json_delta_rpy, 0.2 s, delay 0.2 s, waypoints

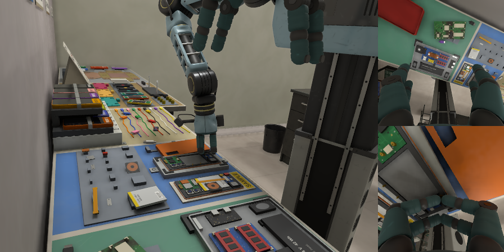R 150 -268 16, -11 13 -98, -75 -66 0, 0, tips 19 -8 109, 19 9 109, -19 6 108, -19 -7 108. L 449 22 350, 0 0 -100, 0 -100 0, 112, tips 19 66 131, 19 -66 131, -19 -66 131, -19 66 131. Base. Camera 726 201 356, -68 -66 -32, -71 70 7

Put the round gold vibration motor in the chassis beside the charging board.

{"right": {"position": {"x": -0.1, "y": -0.1, "z": -0.3}, "rotation": {"roll": -0.1, "pitch": 0.1, "yaw": 0.3}, "grip": 0.07, "thumb": {"thumb_x": 0.0, "thumb_y": -4.0, "thumb_z": 0.0}, "index": {"index_x": 0.0, "index_y": 4.0, "index_z": 0.0}, "middle": {"middle_x": 0.0, "middle_y": 4.3, "middle_z": 0.1}, "ring": {"ring_x": 0.0, "ring_y": -4.0, "ring_z": 0.0}}, "left": {"position": {"x": 0.3, "y": 0.0, "z": 0.0}, "rotation": {"roll": 0.0, "pitch": -0.1, "yaw": 0.0}}, "base": {"forward": 0.6, "left": 0.1, "turn_left": 0.0}}
